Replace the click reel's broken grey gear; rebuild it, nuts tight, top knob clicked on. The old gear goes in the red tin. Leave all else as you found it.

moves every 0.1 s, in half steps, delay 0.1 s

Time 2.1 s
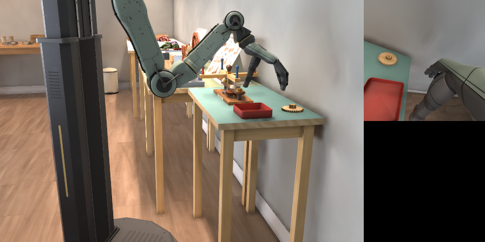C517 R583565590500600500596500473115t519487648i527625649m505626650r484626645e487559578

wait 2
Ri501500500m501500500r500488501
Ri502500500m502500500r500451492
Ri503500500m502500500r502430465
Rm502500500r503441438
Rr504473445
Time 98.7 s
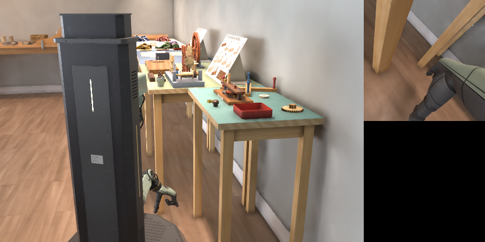C517 R481767712500600500587500549082t519487647i520625648m508553590r487549579e447701608

hold
hold
hold
R502500499t500504501
R512500492500504500500t501508501i500497501
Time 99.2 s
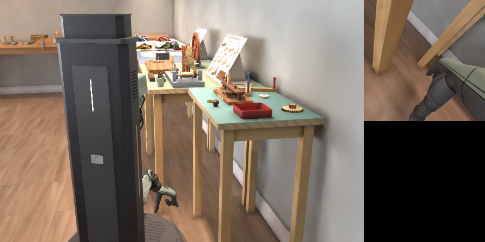C517 R481767712500600500587500549082t519487648i520625648m508553590r487549579e447702608

R525502485500510500500t500510501i499493502
R543504475500518500500t500511500i500490501
R559504466500522500500t500510500i500489501
R575504456500528500500t500511500i500490500
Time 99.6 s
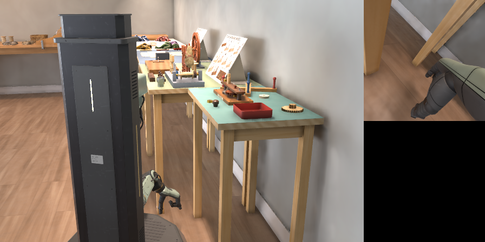C517 R490768706499600500593501538062t520502649i520614650m508553590r487549579e447702607

R584504451499534498500t500511500i500491500
R589504447499536498500t500511500i500490500
R591504447499536498500t500511500i500490500
R588506443499536498500t500510500i500490500
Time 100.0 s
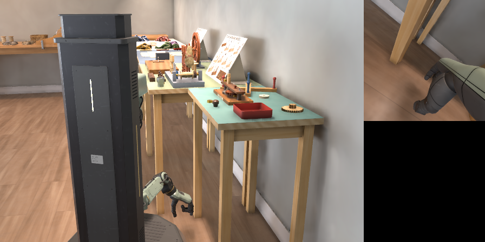C517 R509769695499600500599501513043t520515649i520601650m508553590r487549579e447702608

R583506441499536498500t500509500i500490500
R580506437499538498500t500508500i500490500
R577508436497538497500t500509500i500489500
R575508435497536497500t500502500i500494500
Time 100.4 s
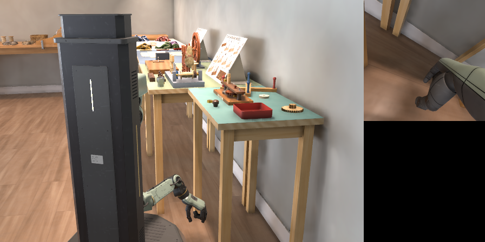C517 R525770683499600501599501488028t520525649i520590650m508553590r487549579e448702610

R570508432499536498500t500503500i500494500
R565510429499538498500i500496499
R562510428498538499500t500507499i501491498m500500498r500500498
R557510425498538499500t500502500i500499500m499500500r500500501
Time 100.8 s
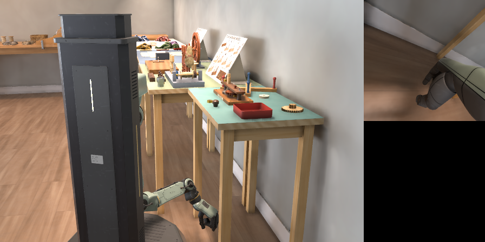C517 R540772668499600501592501461020t520528649i520582650m508553590r487549579e451702613

R555510424499538496500r500500501
R550512421498538499500m500500501
R548512420498536499500t500499500
R548512420498536499500
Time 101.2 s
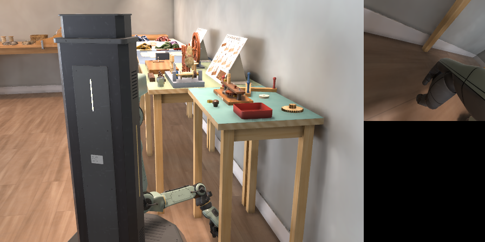C517 R553775648499600501575501434018t519530649i520582650m508553589r487549580e458701616

R546512420498538499500
R546510420498538499500
R546510420498536499500
R540510430498532499500
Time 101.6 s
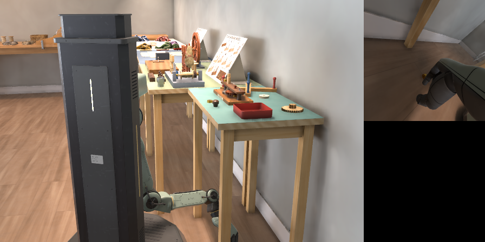C517 R562778632499600500557501418019t519530649i520582650m508553589r487549580e465700618

R533508442499526498500
R524504460499518498500
R514502477498512501500
R507502490
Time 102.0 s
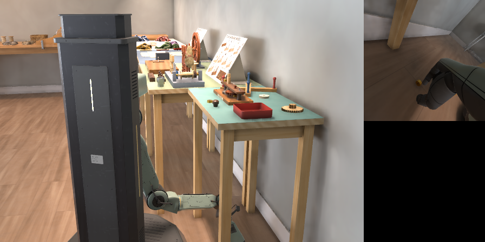C517 R568779621500600501541501409019t519530649i520582650m508553589r487549580e474698618

R505500494
R501500498499502498500
hold
hold
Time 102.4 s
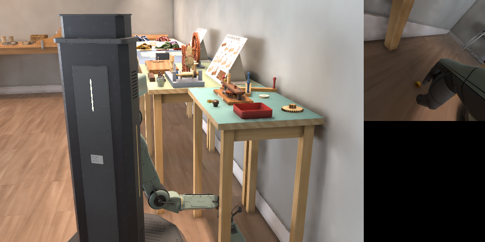C517 R569780620500600500539500408019t519530649i520582650m508553589r487549580e475697619

hold
R505504490500506500500
R510512478500514500500
R515518465500522500500
R519526457500528500500
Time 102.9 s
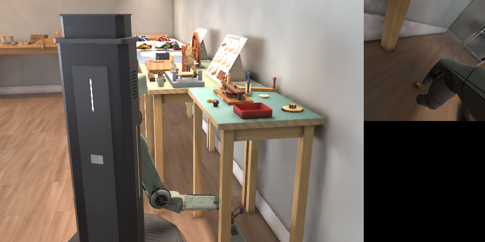C517 R570782617500600500532500405019t519530649i520582650m508553589r487549580e480696619

R519536463500524500500
R511542474500516500500
R504540486500510500500
R503534495
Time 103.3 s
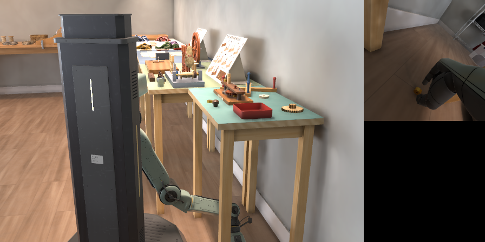C517 R574789610500600500518500402019t519530649i520582650m508553589r487549580e490692620

R502528499
R500522500
R498512501
hold
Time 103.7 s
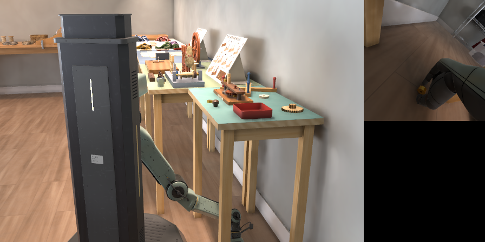C517 R574796609500600500516500401019t519530649i520582650m508553589r487549580e497688621

hold
hold
Rt500504500i500495500
Rt500505500i501494500
Rt500505500i501494500
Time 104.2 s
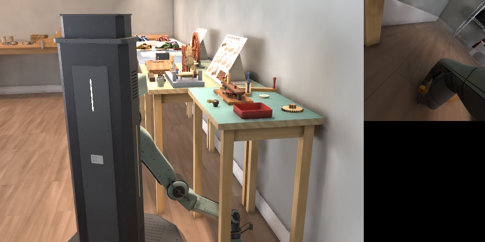C517 R574796609500600500516500401017t519530649i520582650m508553589r487549580e497688621

Rt500505500i501494500
Rt500504500i500494500
Rt500504500i500494500
Rt500504500i501494500
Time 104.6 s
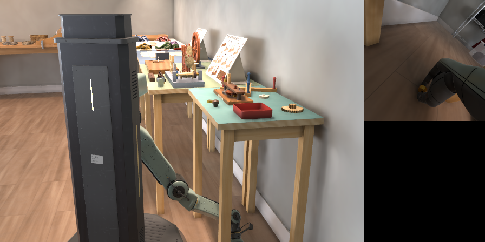C517 R574796609500600500516500401006t520537649i521572651m508553589r487549580e497688621

Rt500504500i501494500
Rt500505500i501493500
Rt500502499i500496498
Rt501508497i502491496m500500498r500500498
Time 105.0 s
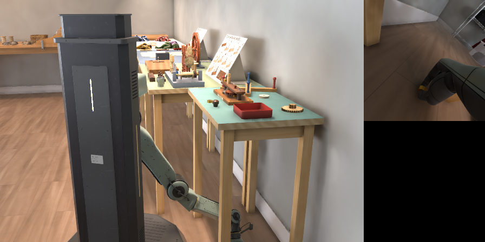C517 R574796609500600500516500401001t520540649i522568651m508553589r487549580e497688621

Rt501514495i502486494m500499496r500500496
Rt502516495i503486495
Rt501510498i501490497m500500496r500500496
Rt502507498i501492497m500500496r500500497
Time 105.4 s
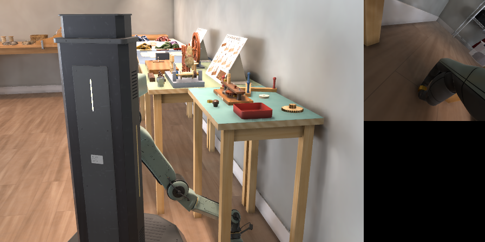C517 R574796609500600500516500401000t519542648i522567650m508552586r487549576e497688621

Rt502505499i501493498m500500496r500500497
Rm500500496r500500497
R500492500i501494498m500500496r500501497
R500480500r500501497
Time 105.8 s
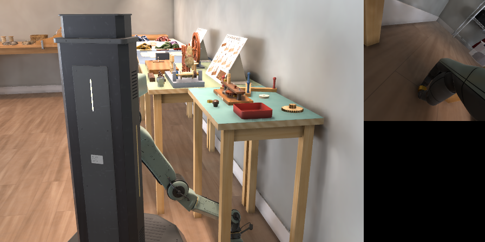C517 R574796609500600500516500401000t520541649i522567650m508552581r487549572e496688621

R500470500m500501497r500501497
R501460504498498501500
R494456516498494501500t501507498i501493498m500501498r500501498
R487454535500488500500t501509497i501492497m500501499r500502499
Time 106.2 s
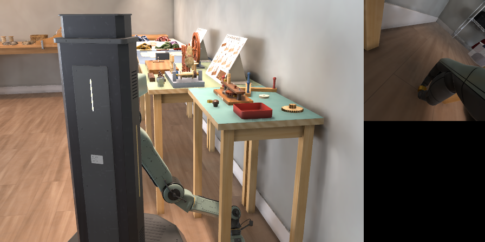C517 R574788610500600500517500401000t520541649i522567650m508553577r487550569e489692620

R481458556500478500500t502510497i502490497
R473464572500470500500t502511497i502488496
R465472581500466500500t502513496i502487495m500500499
R461478582501464502500t502514496i502485495
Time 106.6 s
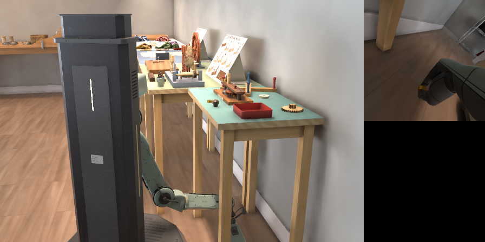C517 R570780621500600500531499405000t520542648i522567650m508554576r487552568e479696620

R460484578501464502500i502486495r499500499
R459488574502464499500
R458490572502464499500
R458492570502464501500
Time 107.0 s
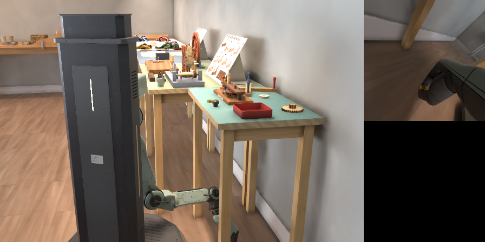C517 R561776638500600499556499417000t519542648i522566650m508554576r486552567e467699620

R456492571501462502500
R456492571501462502500
R456492571502464501500
R453492568502464501500
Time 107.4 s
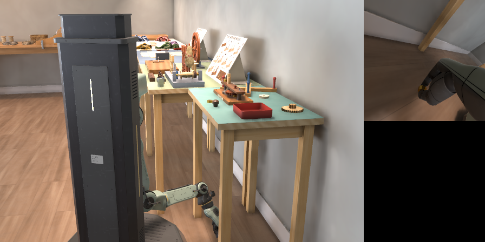C517 R550773655500600499579499438000t519542648i522566650m508554576r486552567e457701617

R451492568502462499500
R449492567502462499500
R446492564502464501500
R443494562501464502500
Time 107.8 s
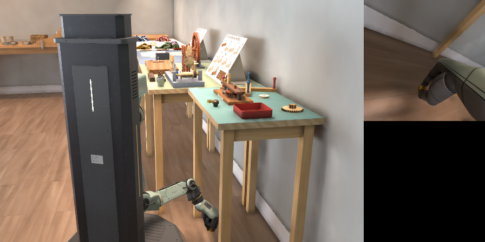C517 R540772668501600499591499459000t519542648i522566650m508554576r486552567e453702615

R441494561501464502500
R436494560502464501500
R434494559502462501500
R431494557502462501500
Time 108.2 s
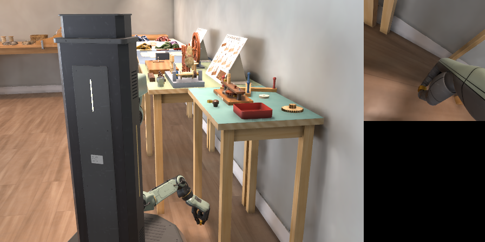C517 R527770682501600499599499485000t519542648i522566650m508554576r486552567e449702611

R429494556502464501500
R424494553501464502500
R421496550501464502500
R419496551501464502500t503514496
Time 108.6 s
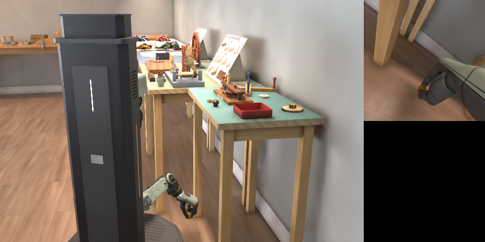C517 R511768694501600499599499513000t519542648i522566650m508554576r486552567e447702607

R417496551501464502500
R416494549501462504500
R423496545503466503500
R434496540502472501500
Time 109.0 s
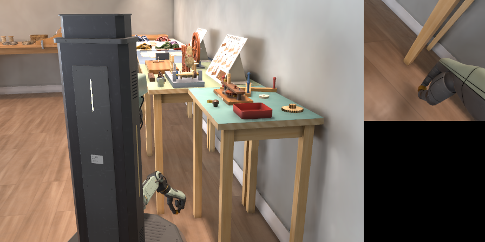C517 R493767704501600499592500540000t520542648i522566650m508554576r486552567e446702605

R448498530501478502500
R466498520501484502500
R481500512501490502500
hold
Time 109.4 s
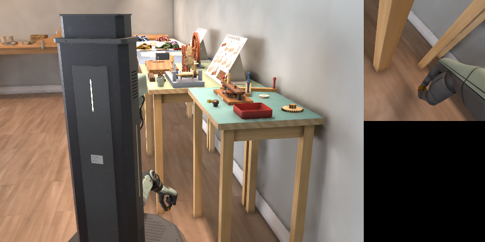C517 R481766711501600500583499556000t520542648i522566650m508554576r486552567e447702606

R499500502501500502500
hold
R500500500
hold
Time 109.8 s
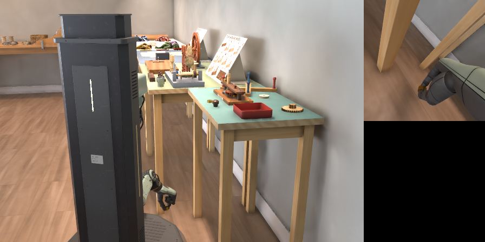C517 R481766712500600500583500556000t520542648i522566650m508554576r486552567e447702606

R500494500
R500486500e500486500
R500480500e500476500
R500474500e500472500
R500470500e500468500
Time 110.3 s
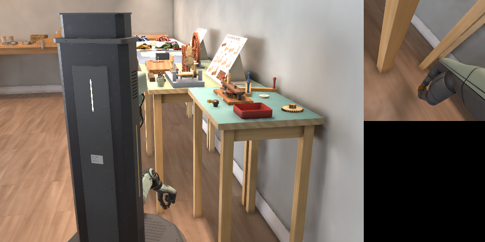C517 R481764712500600500583500556000t520542648i522566650m508554576r486552567e447699606

R500464500e500462500
R500458500e500460500
R500452500e500460500
R500448500e499460498
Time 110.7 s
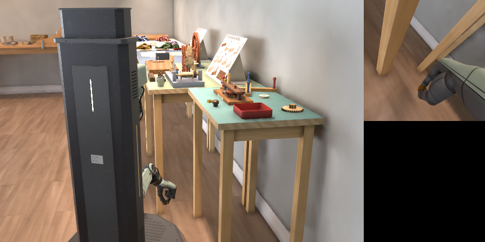C517 R481756712500600500583500556000t520542648i522566650m508554576r486552567e447691606

R500454500e500460500
R500460500e500460500
R500462500e500460500
R500460500e500460500
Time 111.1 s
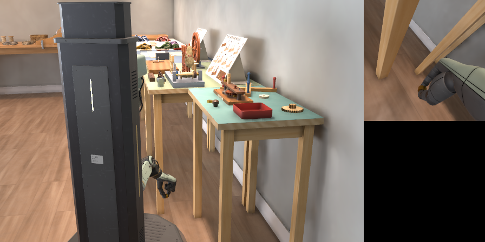C517 R481744712500600500583500556000t520542648i522566650m508554576r486552567e447680606

R500458500e500460500
R500458500e500460500
R500460500e500460500
R500460500e500460500
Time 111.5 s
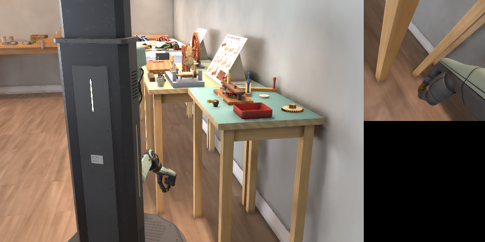C517 R481736712500600500583500556000t520542648i522566650m508554576r486552567e447674606

R500460500e500460500
R500462500e500460500
R500462500e500460500
R500458500e500460500
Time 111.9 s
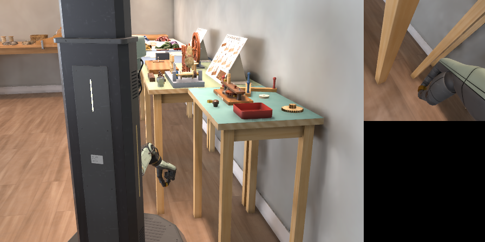C517 R481726712500600500583500556000t520542648i522566650m508554576r486552567e447662606

R500458500e500460500
R500460500e500460500
R500462500e500460500
R500462500e500460500
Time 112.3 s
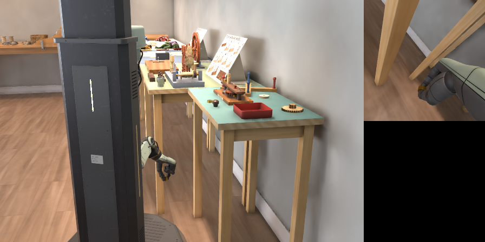C517 R481718712500600500583500556000t520542648i522566650m508554576r486552567e447656606

R500462500e500460500
R500458500e500460500
R500458500e500460500
R500460500e500460500
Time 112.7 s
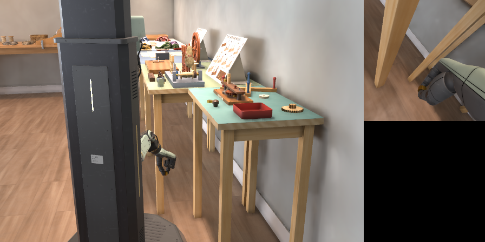C517 R481708712500600500583500556000t520542648i522566650m508554576r486552567e447645606

R500462500e500460500
R500458500e500460500
R500458500e500460500
R500460500e500460500
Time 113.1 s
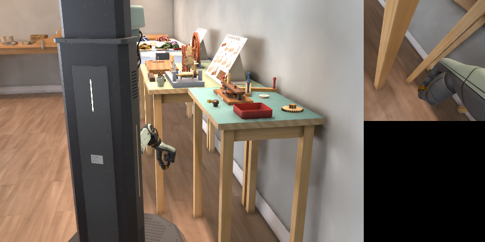C517 R481701712500600500583500556000t520542648i522566650m508554576r486552567e447638606

R500460500e500460500
R500462500e500460500
R500458500e500460500
R500458500e500460500
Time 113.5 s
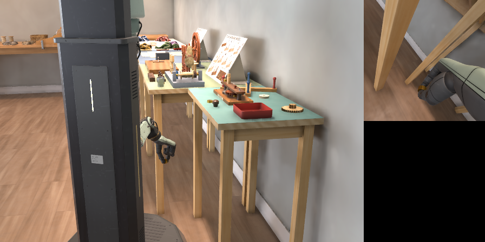C517 R481691711500600500583500556000t520542648i522566650m508554576r486552567e447627606

R500460500e500460500
R500462500t504514496e500460500
R500460500e500460500
R500460500e500460500
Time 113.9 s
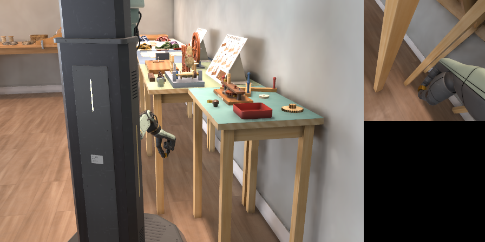C517 R481683712500600500583500556000t520542648i522566650m508554576r486552567e447620606

R500460500e500460500
R500460500e500460500
R500460500e500460500
R500464500e500460500
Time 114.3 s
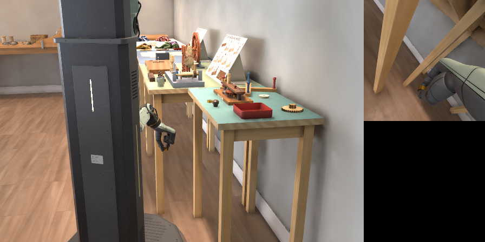C517 R481673712500600500583500556000t521542648i522566650m508554576r486552567e447609606

R500472500e501460502
R500478500e501468502
R500484500e500482500
R500490500e500492500
